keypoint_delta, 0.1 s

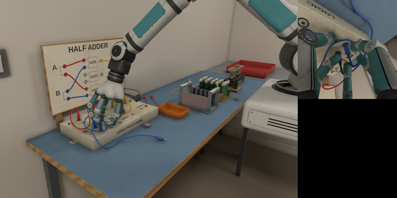R -164 359 737, -30 93 -23, -77 -38 -52, 52, tips 0 -47 147, 21 -7 147, 16 23 147, -16 23 146, -21 -7 147. Base. Camera 440, 0 35 94, 100 -1 0

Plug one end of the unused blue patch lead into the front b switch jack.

R499492500504502502498499497t500501500i500500500m500500500r499501500l500500500 B500500500
